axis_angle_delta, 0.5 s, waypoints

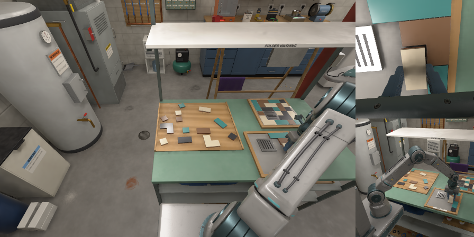R 449 -426 36, 0 0 -100, 4 -100 0, 38. Base. Camera 4 151 717, 69 1 -72, 2 -100 0

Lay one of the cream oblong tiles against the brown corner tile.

position: 0.1 -0.1 -0.5; gripper: 0.0
base: 0.0 0.0 0.0
